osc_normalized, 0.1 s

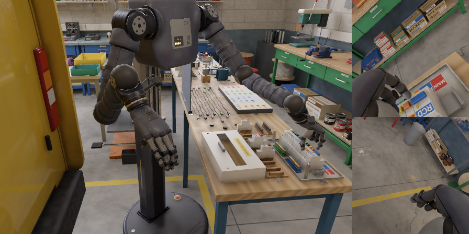R 428 -437 283, 0 0 -100, 100 0 0, 96, tips 15 -12 123, 21 106 124, 4 106 125, -13 107 122, -28 104 102. L 647 224 101, 1 0 -100, -66 -75 -1, 32, tips 13 -15 124, 14 -80 125, 7 -44 63, -10 -43 57, -22 -42 51. Base. Camera 870 -843 664, -62 67 -41, 73 68 0

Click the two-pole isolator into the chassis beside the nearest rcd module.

[0.000, 0.000, 0.000, 0.000, 0.000, 0.000, -1.00, 0.000, 0.000, 0.000, 0.000, 0.000, 0.000, 0.000, 0.000, 0.000, 0.000, 0.000, 0.000, 0.000, 0.000, 0.000, -0.145, -0.001, 0.011, 0.000, 0.000, 0.000, -0.07, 0.000, 0.000, 0.000, 0.000, 0.000, 0.000, 0.000, 0.000, 0.000, 0.000, 0.000, 0.000, 0.006, 0.009, 0.022, 0.000, 0.000, 0.000]
